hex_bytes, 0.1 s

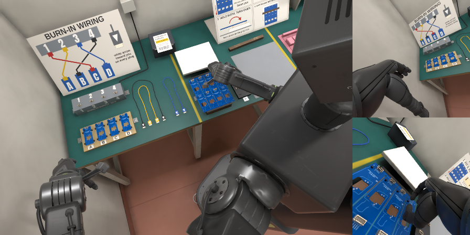R 100 891 614, 11 99 13, -31 -9 95, 5, tips 15 27 90, 15 52 92, 5 37 59, -9 34 51, -18 34 46. L -306 582 105, 0 100 0, 76 0 -65, 81, tips 13 10 103, 18 -89 104, 3 -90 105, -11 -90 102, -24 -88 86. Base. Camera 1738, -8 91 41, 100 9 0

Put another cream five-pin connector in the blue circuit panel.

75C73380181D8467F1F1180080080080080080080080080080180180C800800800800800800800800800000800800800800800800800800800800800800800800800800800800
